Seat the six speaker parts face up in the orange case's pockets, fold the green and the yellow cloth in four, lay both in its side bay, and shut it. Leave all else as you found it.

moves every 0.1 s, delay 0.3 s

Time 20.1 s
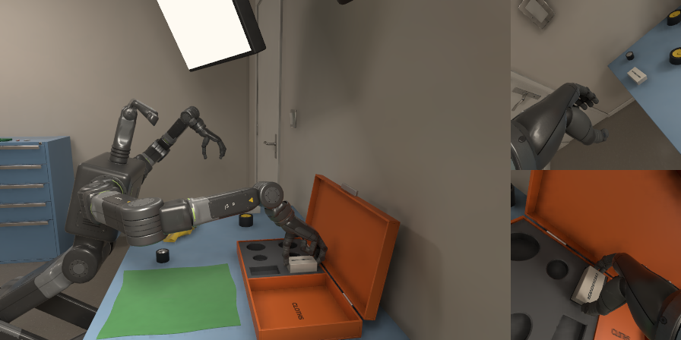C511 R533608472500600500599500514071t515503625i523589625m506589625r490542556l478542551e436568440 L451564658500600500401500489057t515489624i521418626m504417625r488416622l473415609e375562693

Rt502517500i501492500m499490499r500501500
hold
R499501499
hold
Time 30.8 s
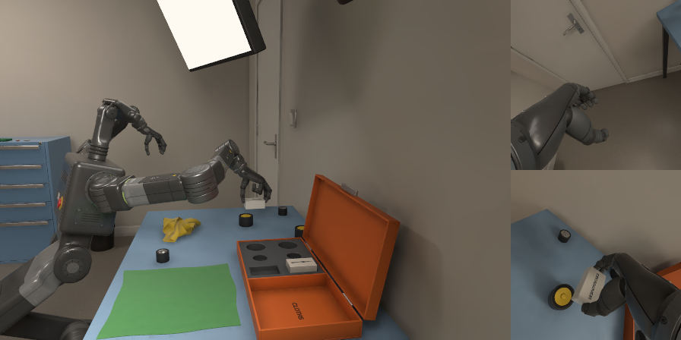C511 R500594570501600500599499517071t515503624i523589625m506589625r490542557l478542551e457560489 L372564691500600500416500445057t515489624i521417626m504417625r488416622l473415609e289563687

R505499443e476512458
R505500442
R506498443
R506499442499501500500
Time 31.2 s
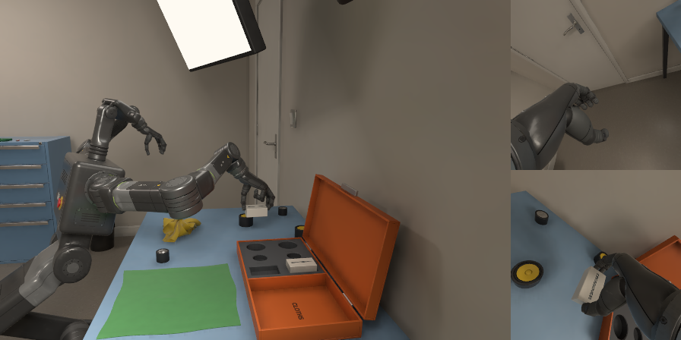C511 R502594545500600500599500516071t515503624i523589625m506589625r490542556l478542551e447565470 L372564691500600500416500445057t515489624i521417626m504417625r488416622l473415609e289562687

R505499443
R505499442
R505498443
R505498443500501500500
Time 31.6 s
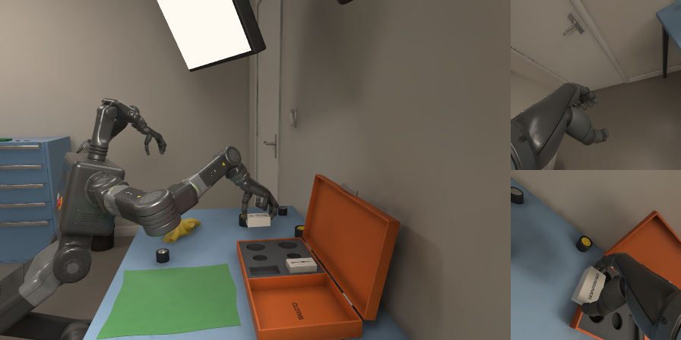C511 R503594524500600500599500515071t515503624i523589625m506589625r490542556l478542551e438569459 L372564691500600500416500445057t515489624i521417626m504417625r488416622l473415609e289562687

R505498443e476512483
R505498442e478512486
R505499443e482511489
R505500444e484508491
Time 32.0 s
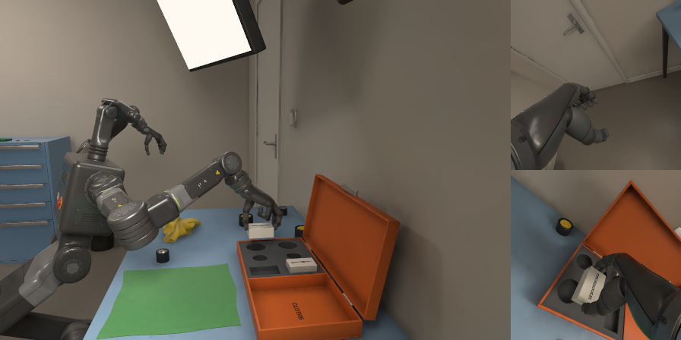C511 R504594499500600500599500514071t515503624i523589625m506589625r490542556l478542551e426574449 L372564690500600500416500445057t515489624i521417626m504417625r488416622l473415609e289562687

R504506452e486508493
R503513462
R501519478
R500520492
